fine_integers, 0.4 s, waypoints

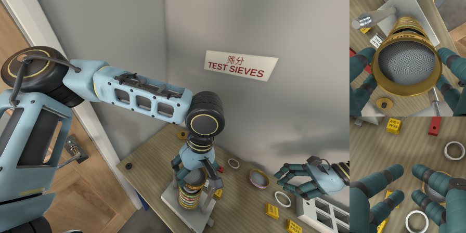R 418 -308 160, 3 63 -78, 100 -6 -1, 8, tips 19 -12 131, 19 13 131, -19 12 131, -19 -12 131. L 321 12 253, 0 1 -100, -52 85 1, 68, tips 19 41 131, 19 -44 131, -19 -44 131, -19 41 131. Base. Camera 137 20 602, 77 20 -61, 25 -97 0
41752,-30788,16044,-18911,-17760,-6594,841,1857,-1207,13103,1857,1254,13106,-1857,1249,13121,-1857,-1230,13114,32077,1197,25251,8457,-30234,-126,6837,1904,4084,13073,1857,-4373,13078,-1857,-4388,13084,-1857,4133,13093,0,0,0

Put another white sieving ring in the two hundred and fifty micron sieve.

43725,-37081,8611,-21811,-15207,-7508,874,1857,-1223,13172,1857,1281,13149,-1857,1246,13154,-1857,-1228,13133,31941,1091,22415,8420,-30224,-60,5330,1845,3525,13066,1857,-3407,13074,-1857,-3420,13079,-1857,3228,13100,-4,5,1
